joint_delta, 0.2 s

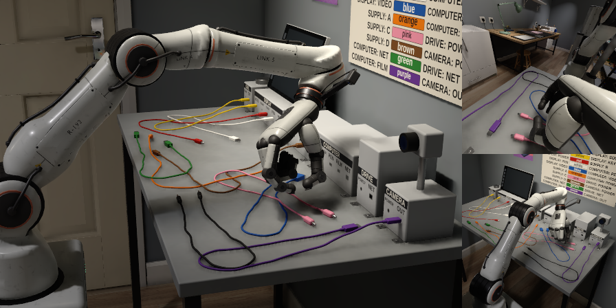R joints -9 40 63 -88 152 118, 617 -55 850, 9 -41 -91, -97 -23 1, 7, tips 24 46 154, 25 87 157, 9 61 105, -14 57 94, -30 56 84. Torso joints 290. Base. Camera 200 -1203 1327, 22 92 -31, 97 -24 -1

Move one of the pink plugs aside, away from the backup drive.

R519504511555443551499t500500500i500499499m500500500r500501500l500500500 B500500500
